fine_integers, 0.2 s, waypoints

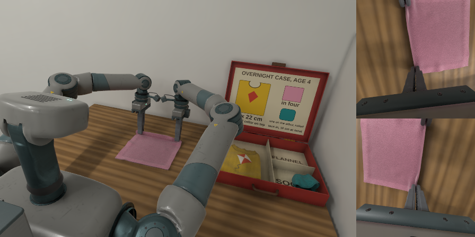R 704 -115 30, -11 0 -99, 99 0 -11, 4. L 703 82 28, -11 0 -99, -99 -1 11, 4. Base. Camera -207 -337 651, 85 21 -48, 27 -96 6
70415,-11531,2971,-21578,-21659,1239,429,70262,8237,2825,21749,-21527,-1266,353,0,0,0

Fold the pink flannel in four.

67610,-11448,6582,-21925,-22010,474,548,67476,8357,6515,22123,-21894,-548,506,-5,-5,-6
